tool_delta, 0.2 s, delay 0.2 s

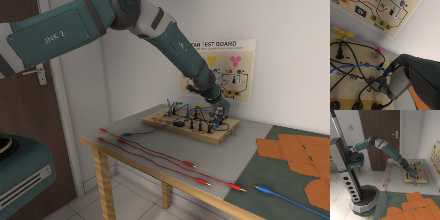R 210 314 778, -6 99 13, 88 -1 48, 0, tips 18 36 106, 19 54 109, 6 45 63. Base. Camera 364, -1 31 95, 100 3 0

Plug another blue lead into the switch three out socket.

R499500497500500500513t499491501i499512499m500498510 B500500500
